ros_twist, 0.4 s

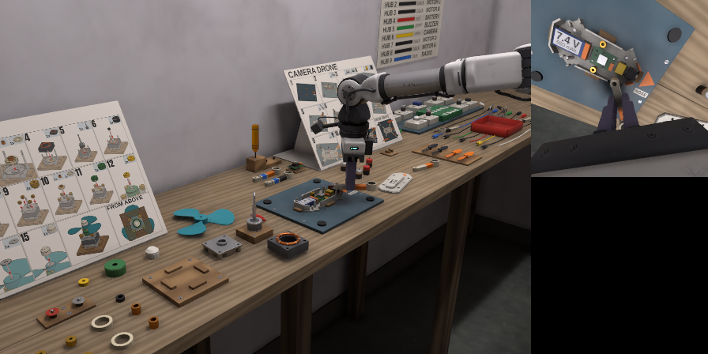R 563 438 49, 0 0 -100, 63 -78 0, 11. Base. Camera -83 1383 504, 65 -67 -36, -71 -70 0

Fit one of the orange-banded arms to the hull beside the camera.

twist: {linear: {x: 0.000, y: 0.000, z: -0.013}, angular: {x: 0.00, y: 0.00, z: 0.00}}
gripper: {position: 0.008}
cmd_vel: {linear: {x: 0.000, y: 0.000}, angular: {z: 0.000}}
